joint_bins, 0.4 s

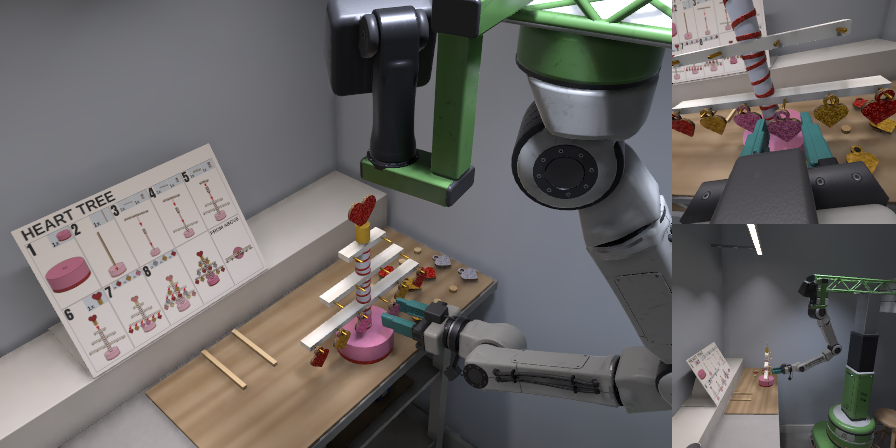R joints -15 -41 12 107 21 16 -11, 628 -125 108, 99 -1 -14, -1 -100 0, 43. Torso joints 602. Base. Camera 169 640 962, 50 -64 -58, -81 -59 -4

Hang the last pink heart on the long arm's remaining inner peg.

123 133 133 126 127 124 130 100 128 128 128 128
